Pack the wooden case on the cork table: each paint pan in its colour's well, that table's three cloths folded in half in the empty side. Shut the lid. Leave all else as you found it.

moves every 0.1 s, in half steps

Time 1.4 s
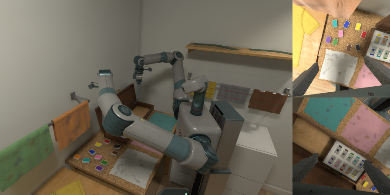C527 R491649554500600500502500400128e566583594 L448648460500600500498500600128e478596382

R502498498 L503498497
R503494497 L502496498
R503488497e496490499 L502488498e499492504
R503476497e496478501 L502476498e499480504
R502464498e496464501 L503464497e498466502
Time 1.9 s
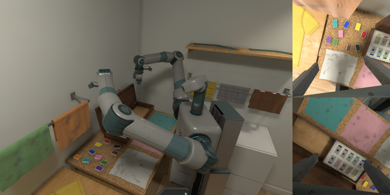C527 R491648554500600500502500400128e566582594 L448647460500600500498500600128e479595382

R503450497e496452501 L503452497e498456502
R503440497e496444499 L503440497e499448504
R503428497e497438497 L503428497e501442506
R502430498e497438497 L503430497e501442506
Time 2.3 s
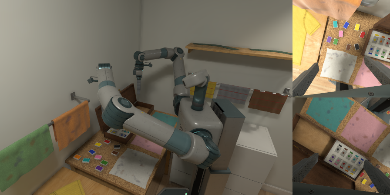C527 R491639554500600500502500400128e566574594 L448638460500600500498500600128e479587382

R502434498e495442497 L503436497e499444504
R502440498e496444499 L502442500e499446504
R502444498e496444501 L502444500e499448504
R502444498e496444501 L502442498e499446504
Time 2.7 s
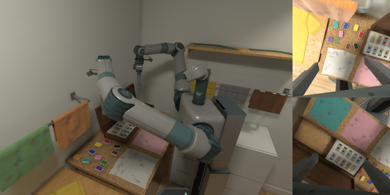C527 R491630554500600500502500400128e566565593 L448628460500600500498500600128e479577383

R503444497e496444501 L503444497e498448502
R503442497e496444501 L503442497e498446502
R503442497e496444501 L503444497e498446502
R503440497e496442499 L503442497e498446502
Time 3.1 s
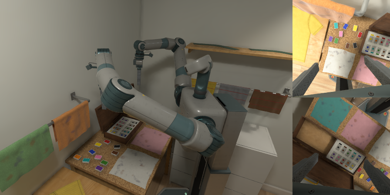C527 R491621554500600500502500400128e566556593 L448619460500600500498500600128e479568383

R502440498e496442499 L503440497e499446504
R502442498e496444499 L502442498e498448502
R502442498e496444499 L502442498e499448504
R503446497e494446501 L502446498e497450503
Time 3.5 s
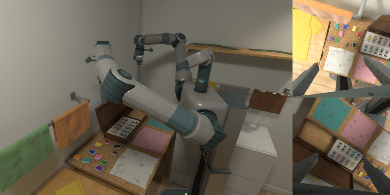C527 R490612554500600500502500400128e566547593 L448611460500600500498500600128e479560383

R503442497e496444501 L503444497e497446503
R503442497e494444501 L503442497e498446502
R503440497e496444499 L503442497e498444502
R503442497e496444499 L503442497e499446504
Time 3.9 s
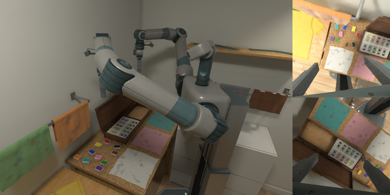C527 R491602554500600500502500400128e566536593 L448601460500600500498500600128e479548382

R503442497e496444499 L503442497e499448504
R502444498e494446499 L503444497e497448505
R502450498e494448501 L503452497e497452503
R502462498e493454504 L503462497e494458501
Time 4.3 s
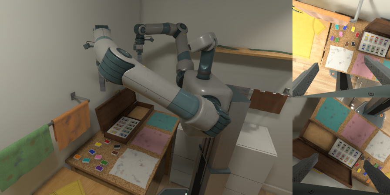C527 R490595554500600500502500400128e566530593 L448593460500600500498500600128e479542382

R503476497 L502476498e496472501
hold
hold
L503496497
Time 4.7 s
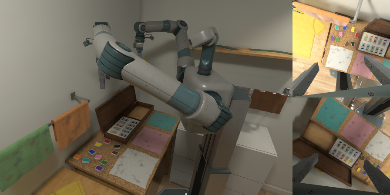C527 R490592554500600500502500400128e566526594 L448591460500600500498500600128e478538382

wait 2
R504496499
R504498501
R504504509500498500500
R504512518500494500500
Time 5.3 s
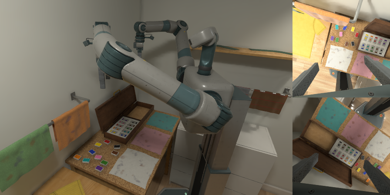C527 R491592555500600500502500400128e566526594 L448590460500600500498500600128e479538382

R504522530498490500500
R504530538498488502500
R506540546497486503500e508554535
R507548552498482502500
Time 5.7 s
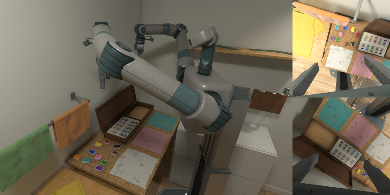C527 R491597560500600498508498400128e568533599 L448590461500600500498500600128e479538382

R507560554498478500500
R505570554498474500500
R503582553496470499500
R502592549496468499500
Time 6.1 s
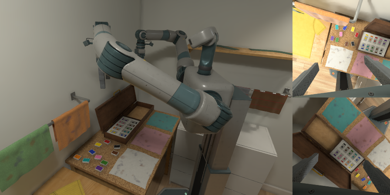C527 R491607569500600496521497402128e569546606 L448590460500600500498500600128e479538382

R499604543496464499500
R497612533496460499500e484628540
R492620522496454501500e477632534
R488624509498450500500e469640529
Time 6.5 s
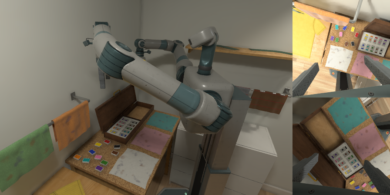C527 R490625576501600493541493409128e568566613 L448590461500600500498500600128e479538382

R485626495498446500500e457640519
R478626482498444500500
R473624469498442500500e440646505
R468620456498440500500e431646494
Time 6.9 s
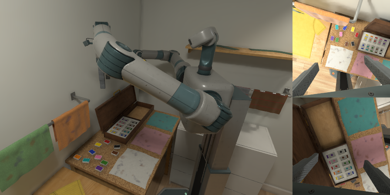C527 R486648574504600492569491428128e559592616 L448590460500600500498500600128e479538382

R463614442500438502500e425642485
R459606433501436504500e417630475
R457596423501436504500e418622469
R456584419501438506500e418610462
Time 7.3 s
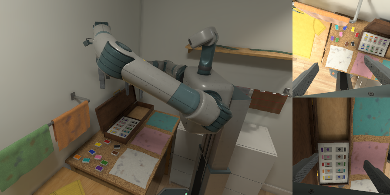C527 R480663566505600493588492452128e549608613 L448590461500600500498500600128e479538382

R457574415503440505500e415596457
R457564415504442507500e419584454
R460554417504446507500e422574453
R462544420504450507500e429562454
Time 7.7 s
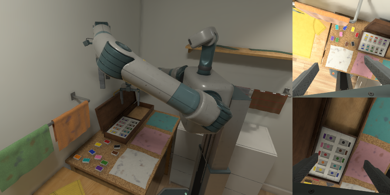C527 R473674553504600496598495483128e537622606 L448590460500600500498500600128e479538382

R466534428504456507500
R470526435506460507500
R475520442503466505500
R481514451503472505500
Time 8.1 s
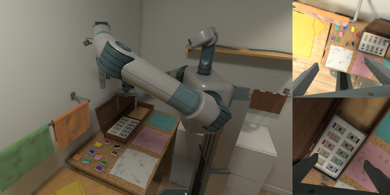C527 R468680542501600499600499506128e527629600 L448590460500600500498500600128e479538382

R486510464503480503500
R491504475
R497502486500494502500
hold
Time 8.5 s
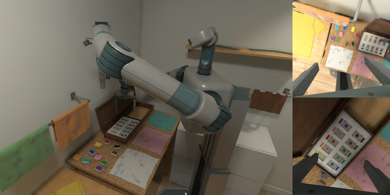C527 R466681537500600500599500515128e523632597 L448590460500600500498500600128e479538382

hold
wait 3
R503496497
R503496495
hold
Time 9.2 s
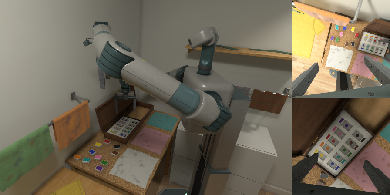C527 R466681537500600500599500515128e524632597 L448590460500600500498500600128e479538382

R503496495
R503496497
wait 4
B499499498
B498498497
